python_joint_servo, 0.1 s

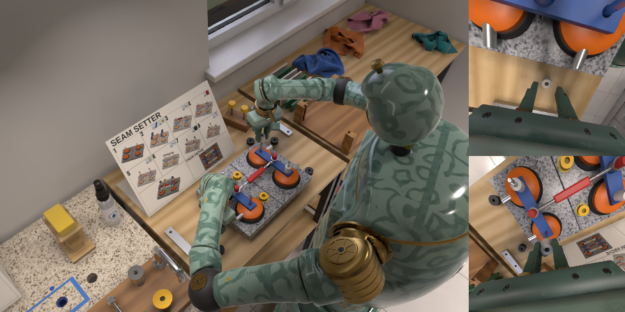R joints 56 40 -51 109 117 -138 -43, 447 -214 170, 1 0 -100, 50 87 1, 21. L joints 62 28 -78 98 94 -107 -3, 435 106 60, 0 0 -100, -97 25 0, 35. Torso joints 366. Base. Camera 114 613 1123, 30 -57 -77, -87 -49 2
right.servo_j([0.982, 0.697, -0.892, 1.901, 2.048, -2.417, -0.745])
right.gripper.move(0.021)
left.servo_j([1.079, 0.485, -1.368, 1.703, 1.644, -1.873, -0.058])
left.gripper.move(0.035)
torso.move(0.366)
base.move(0.000, 0.000, 0.000)

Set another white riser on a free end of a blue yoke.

right.servo_j([0.954, 0.692, -0.881, 1.895, 2.014, -2.405, -0.768])
right.gripper.move(0.017)
